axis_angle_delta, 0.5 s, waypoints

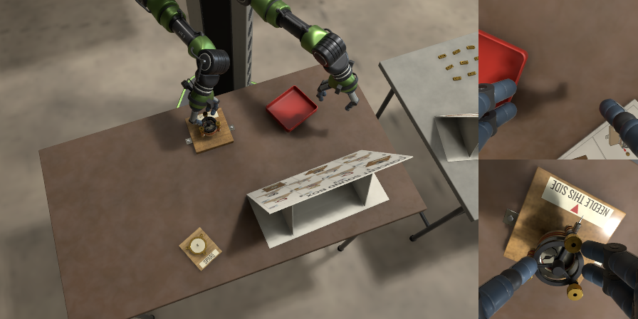R 405 103 115, 0 1 -100, -92 40 0, 39, tips 0 -28 146, 12 28 147, -12 28 147. L 246 517 139, 0 0 -100, 25 97 0, 75, tips 0 47 145, 12 -45 147, -12 -45 147. Base. Camera 1039 414 1341, -38 -12 -92, -27 96 -1

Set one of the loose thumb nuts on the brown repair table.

right position: 3.0 -0.1 0.0; rotation: -0.02 0.01 -1.00 23.8; gripper: 1.1; thumb: 0.0 1.9 -0.5; index: 0.0 -1.6 -0.3; middle: 0.0 -1.6 -0.3
left position: 0.0 0.0 0.0; gripper: 7.5; thumb: 0.0 0.0 0.0; index: 0.0 0.0 0.0; middle: 0.0 0.0 0.0
base: 0.0 0.0 0.0
